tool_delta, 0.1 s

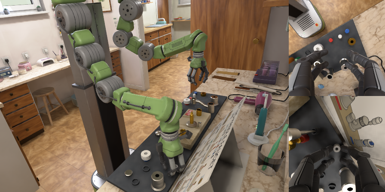R 45 565 529, 0 100 0, 43 0 -90, 16, tips 18 -16 147, 18 16 147, -18 15 146, -18 -15 147. L 279 452 1077, 0 100 0, 91 0 42, 46, tips 19 31 147, 18 -31 147, -18 -30 147, -18 30 147. Base. Camera 593, -4 43 90, 99 10 0

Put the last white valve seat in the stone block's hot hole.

R500500500500500500484t500514494i500478490m500481491r500520490 L500500500500500500500t500500500i500499500m500500500r500500500 B500500500
